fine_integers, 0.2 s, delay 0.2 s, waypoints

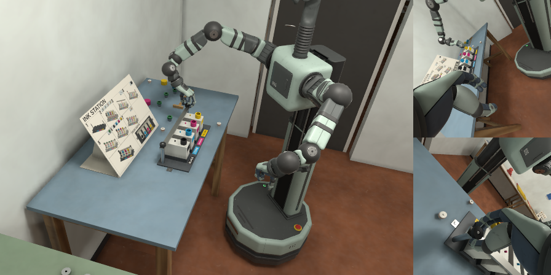R 472 -263 939, 1 0 -100, -72 70 0, 27, tips 13 19 104, 20 59 105, 5 59 105, -9 34 55. L 454 429 1011, 0 0 -100, 0 100 0, 39, tips 13 -14 105, 20 -65 105, 5 -65 105, -8 -34 56. Base. Camera 1070 1144 1864, -37 -72 -59, -91 41 7
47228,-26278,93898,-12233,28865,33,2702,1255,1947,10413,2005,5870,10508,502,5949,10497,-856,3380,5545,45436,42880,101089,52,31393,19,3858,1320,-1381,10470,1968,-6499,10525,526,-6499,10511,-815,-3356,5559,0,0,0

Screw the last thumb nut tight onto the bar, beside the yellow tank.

47136,-26210,93891,-14949,27577,37,789,1360,2717,10316,2001,5501,10500,502,5549,10497,-856,3401,5501,45356,42842,101133,54,31369,2,3821,1436,-1278,10393,1970,-6546,10525,508,-6506,10523,-817,-3355,5569,0,-7,4
